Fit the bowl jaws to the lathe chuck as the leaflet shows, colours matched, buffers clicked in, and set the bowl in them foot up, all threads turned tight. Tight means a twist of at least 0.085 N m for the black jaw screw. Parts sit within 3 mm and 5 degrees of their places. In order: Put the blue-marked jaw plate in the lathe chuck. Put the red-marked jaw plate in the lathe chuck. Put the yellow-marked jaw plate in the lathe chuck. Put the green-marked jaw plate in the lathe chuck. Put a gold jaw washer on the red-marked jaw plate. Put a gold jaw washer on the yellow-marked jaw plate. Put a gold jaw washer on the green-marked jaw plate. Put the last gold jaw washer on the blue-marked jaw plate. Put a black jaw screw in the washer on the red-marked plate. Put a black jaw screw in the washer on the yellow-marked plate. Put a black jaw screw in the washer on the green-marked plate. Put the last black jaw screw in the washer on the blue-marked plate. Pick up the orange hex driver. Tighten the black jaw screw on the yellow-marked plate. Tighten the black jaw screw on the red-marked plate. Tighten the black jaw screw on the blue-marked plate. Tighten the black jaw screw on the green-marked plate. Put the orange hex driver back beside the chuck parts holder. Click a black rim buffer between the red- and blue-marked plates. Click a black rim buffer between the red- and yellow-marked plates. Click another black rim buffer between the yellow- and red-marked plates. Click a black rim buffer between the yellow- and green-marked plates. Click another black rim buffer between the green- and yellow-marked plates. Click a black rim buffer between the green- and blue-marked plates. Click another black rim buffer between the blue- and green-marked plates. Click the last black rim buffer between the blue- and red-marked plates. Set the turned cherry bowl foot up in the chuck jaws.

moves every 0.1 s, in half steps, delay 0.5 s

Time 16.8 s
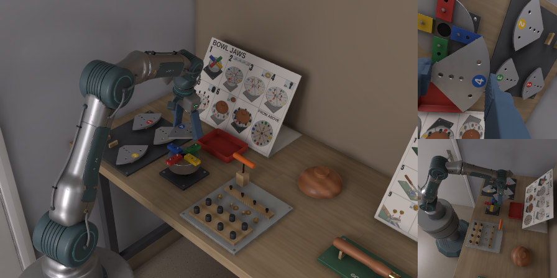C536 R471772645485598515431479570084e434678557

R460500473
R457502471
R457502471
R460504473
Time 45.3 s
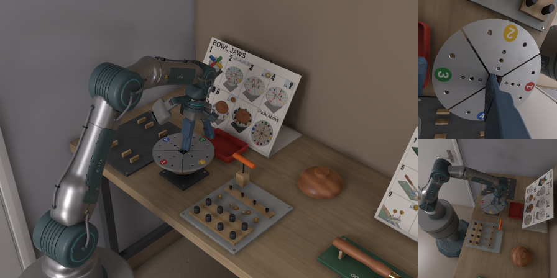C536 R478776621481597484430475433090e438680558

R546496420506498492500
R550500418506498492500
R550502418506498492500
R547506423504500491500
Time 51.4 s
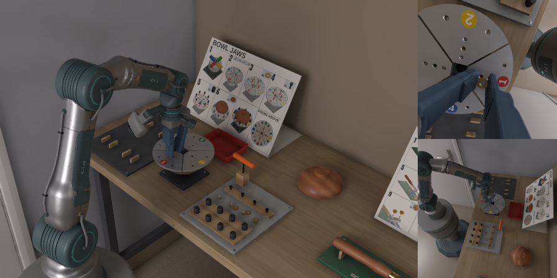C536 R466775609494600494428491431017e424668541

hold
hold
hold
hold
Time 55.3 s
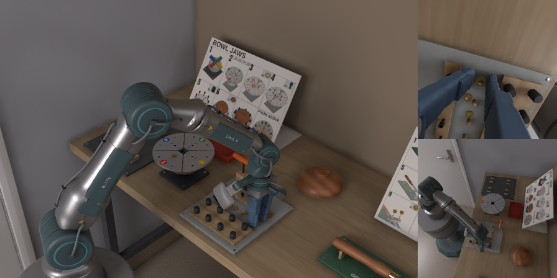C536 R529799557493600494429491431024e460681532

hold
hold
hold
R497500498500500500496
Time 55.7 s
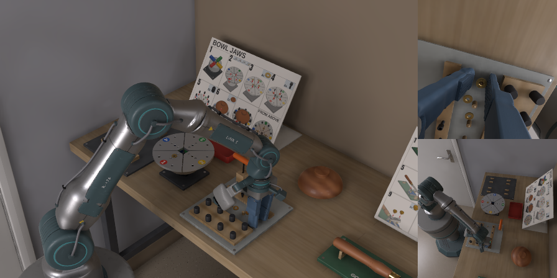C536 R529800557494600494428491431024e460681532

hold
hold
R497480498
R494460501
R487448511
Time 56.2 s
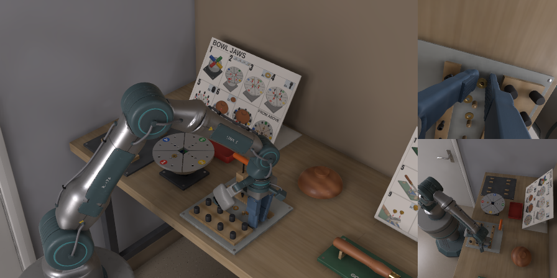C536 R529800557494600494429491431017e460681532

R476452522
R461454541
R443454558
R433456568
R431460571
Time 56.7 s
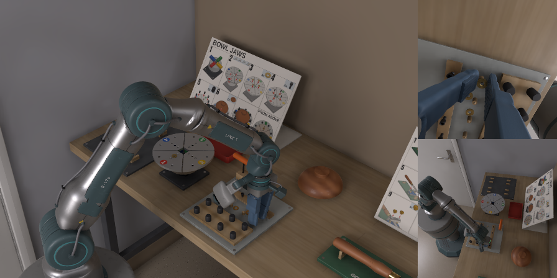C536 R529795557494600494429491431017e457679531

R430464573
R430466573
R429468574
R427472576
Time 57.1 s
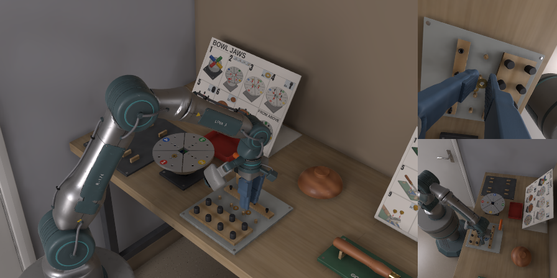C536 R519785567494600493428491431017e448674533

R427474576
R429478574
R432484569
R439488564
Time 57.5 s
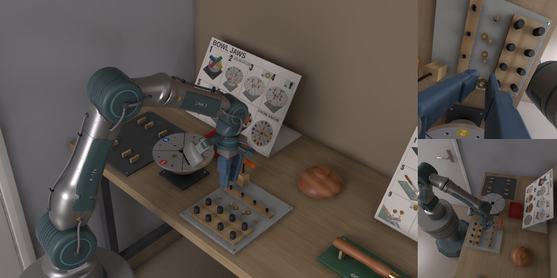C536 R505778583494600493428491431017e439671537

R452498549
R469506532
R485506514
hold
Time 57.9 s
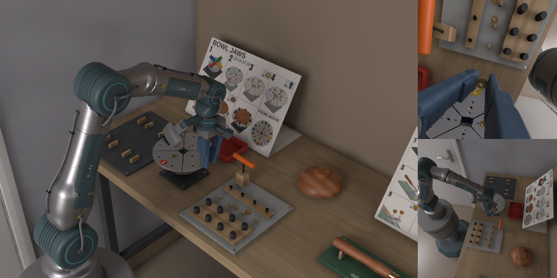C536 R490774599494600493428491431017e433671541

hold
hold
R498504499
R498510499
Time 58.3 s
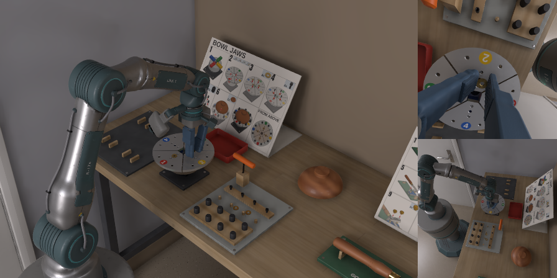C536 R481774608494600493428491431017e431671544

R498512499
R500510500500500500510
R498506499500500500503
R498500499
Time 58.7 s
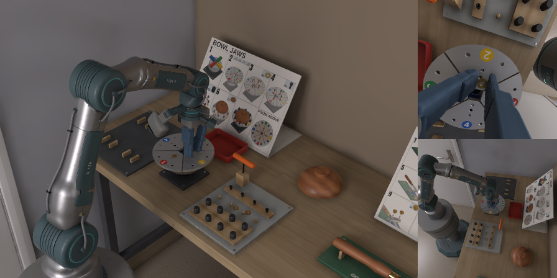C536 R481774608494600494428491431017e431671544

hold
hold
hold
hold
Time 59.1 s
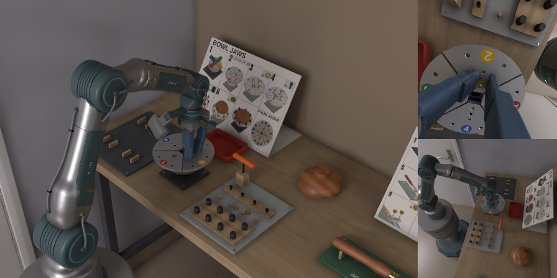C536 R481777609494600493429491431017e432672545

R498488499
R500478497500502500535
R503476492501518498500
R509482487503536500500
R516488482503558500500
R519494477500574500500
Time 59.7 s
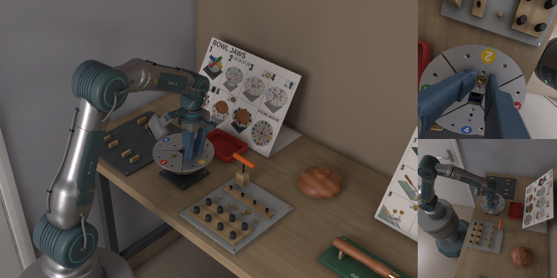C536 R481777609494600493429491431020e432672545

R520498475500584500500
R523500475501588498500
R524500473501588498500
R523500475500588497500
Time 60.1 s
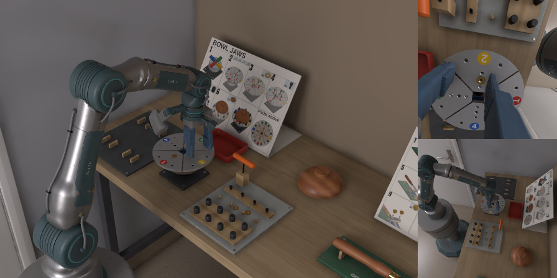C536 R484773607493600496413492451055e432671542

R523502475500590497500
R523504475500590497500
R523504475501588498500
R523504475500588497500
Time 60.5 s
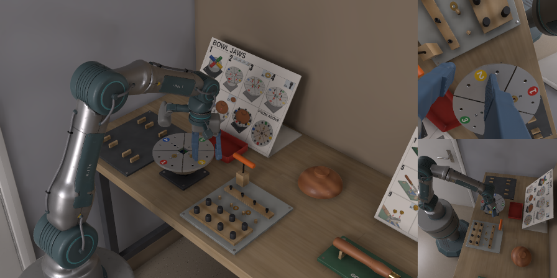C536 R488773602492600500400492504055e433670540

R523506475498588499500
R525506476498588499500
R525508476498588499500
R523508475498588499500
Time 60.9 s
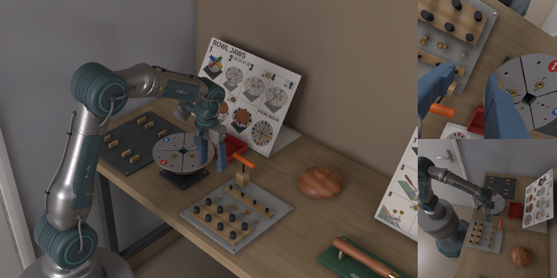C536 R494775597496600504430494571055e433669536

R523508475498588499500
R524508478500590500500
R525508476500590500500
R525508476498588499500
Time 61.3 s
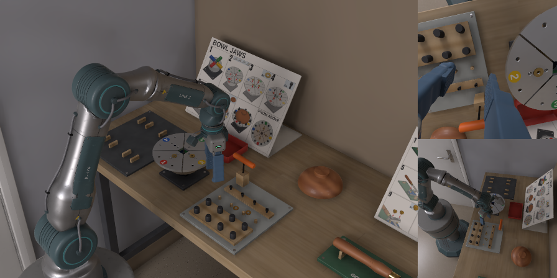C536 R500777592499600504488496599055e435669535

R525510476497588500500
R525512476499588502500
R526514474500588500500
R526512474500588500500
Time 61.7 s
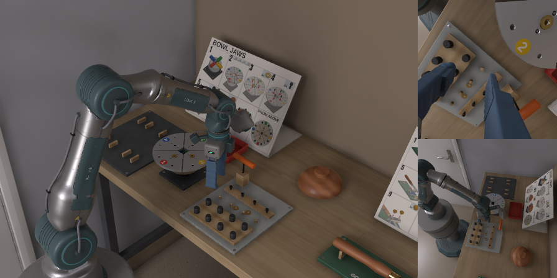C536 R506779587501600503552497586055e437670534

R525514476499590502500
R525518476499588502500
R525520476500584500500
R521520478502576501500
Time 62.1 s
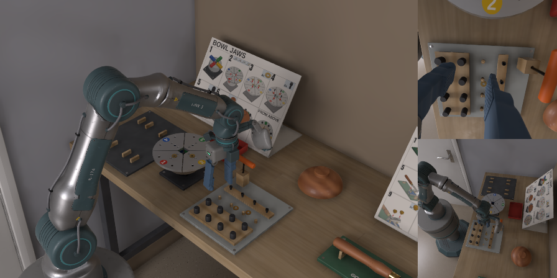C536 R511782583501600501590499544055e440671535

R515522483502556501500
R511522488500536500500
R505514494498518499500
hold
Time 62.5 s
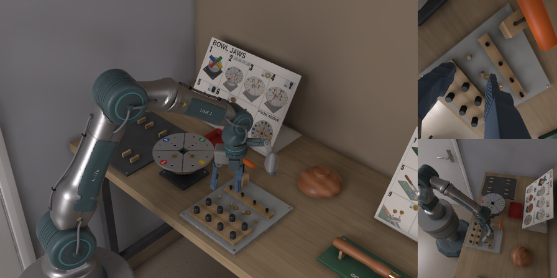C536 R517786578500600500598500480055e445673535

R497496498500500500500
hold
R498498499500500500460
R498506499500500500460
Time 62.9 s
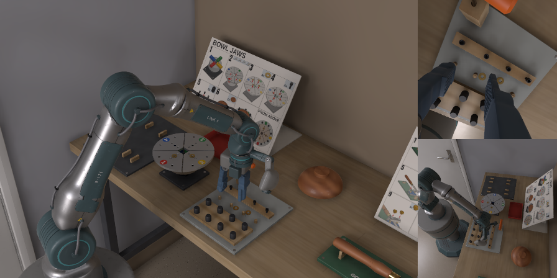C536 R520791575500600500584500445055e449675535

R498514499500500500460
R500518497500500500460
R500518497501500498466
R498520499
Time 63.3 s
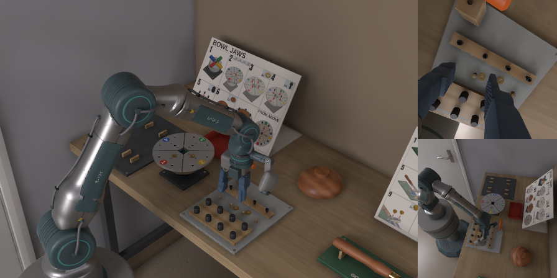C536 R520791575500600500583500444055e450676535

R497520498
R498520499500500500500
R498518499
R493512502
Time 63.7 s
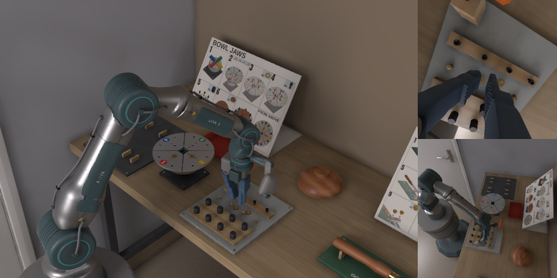C536 R520794575500600500583500444008e451677536

R486502505
R485502507
hold
hold
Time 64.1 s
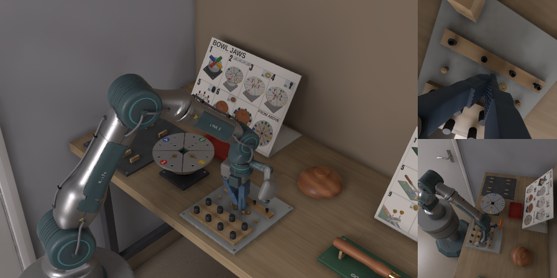C536 R520799575500600500583500444000e453678537

R493498502
R494494501
R493490500
R492488501
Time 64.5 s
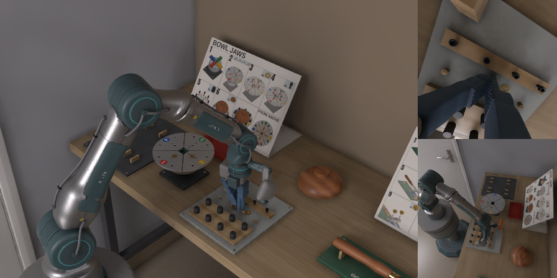C536 R519800576501600499583499444000e453678538

R492488501
R490490503
R488490506
R485490507
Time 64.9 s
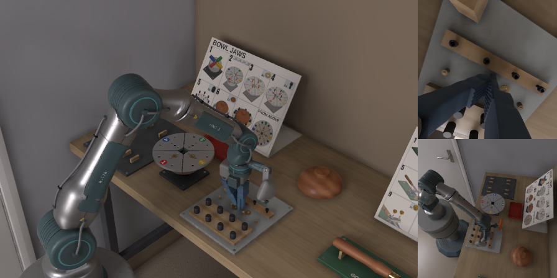C536 R519799576501600499583499444000e452678537

R485492507
R484494505
R485498507
R486498505
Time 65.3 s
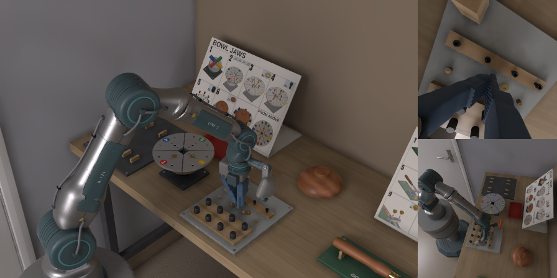C536 R519797576501600500583499444000e451677537

R488500503
R490500503
R493496502
R494490501
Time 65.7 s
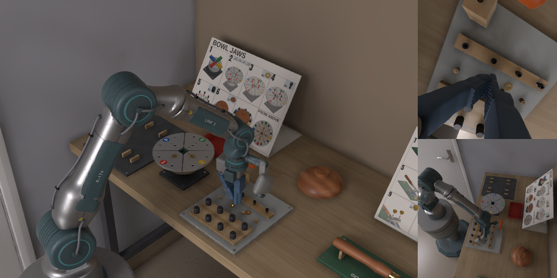C536 R516795578500600500583500444000e449676537

R496480499
R498474499
R498480499
hold
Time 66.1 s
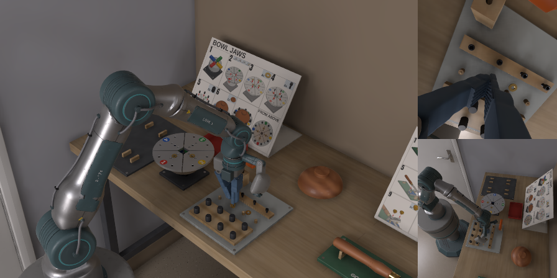C536 R515796579500600500583500444000e449676537

hold
hold
R498494496500480500524
R497492498500458497500
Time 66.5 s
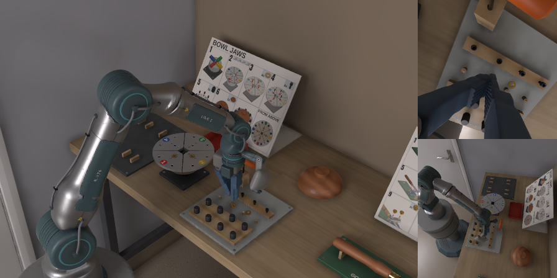C536 R515792579500600500583500444000e447675536

R497492498498438496500
R495494496498422496500
R495496494498412496500
R495496494501408496500
R494496495501408496500
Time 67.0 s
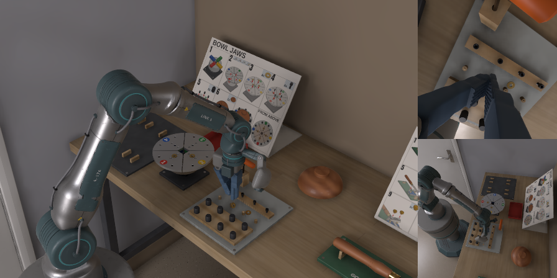C536 R514791579501600500590499457014e446674536

R494496495501408496500
R494498495502408497500
R495498494502408497500
R496498495504406498500
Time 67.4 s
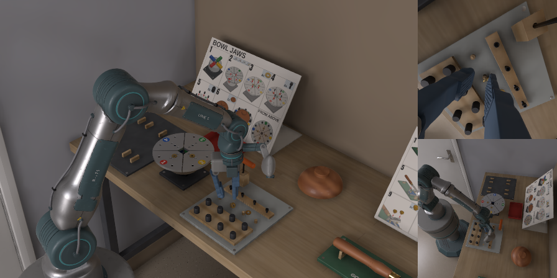C536 R514791578503600500598497518024e445673535

R496496495504406498500
R495498494504408498500
R495498494504408498500
R496498495504408501500
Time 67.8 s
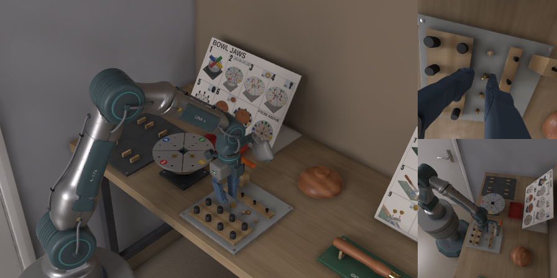C536 R513791577504600504565494576024e443672533

R496498495504408501500
R496500495503408502500
R495498494503406502500
R496500495503406502500
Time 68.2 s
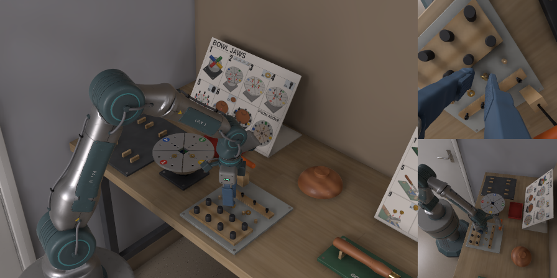C536 R512791577501600509510491599024e443672532

R498500496502408504500
R496500495500408503500
R497498498500408503500
R495500496499408504500
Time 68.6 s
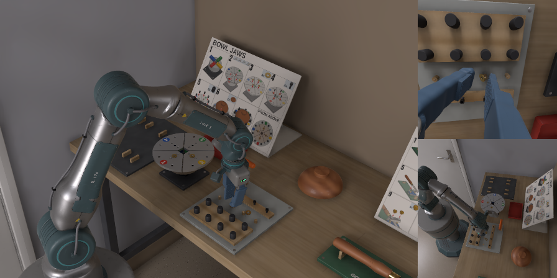C536 R512791576492599510438488578024e447674532

R495500496499408504500
R496500495499408504500
R496500495498408503500
R497502498496412502500
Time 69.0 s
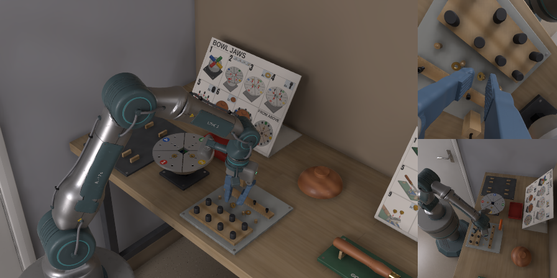C536 R512792575486599504405485529024e450675534

R496502499496420502500
R497502498496438502500
R497504498497458500500
R497502498500480500500
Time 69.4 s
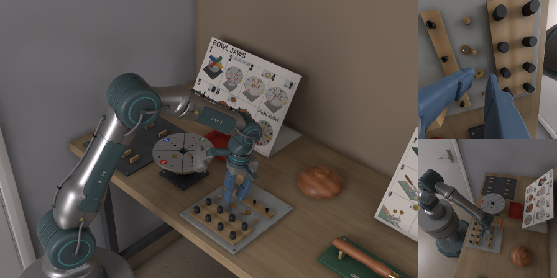C536 R511792575483598492413481455024e452678538

hold
hold
hold
R500506497500504500496
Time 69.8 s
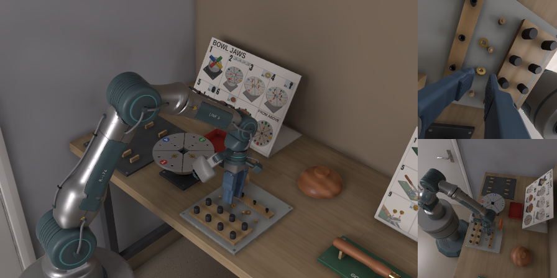C536 R511793575487598483441479422024e452679541

R501514498500506500500
R501522498
R500524500
R498520499
R498514499
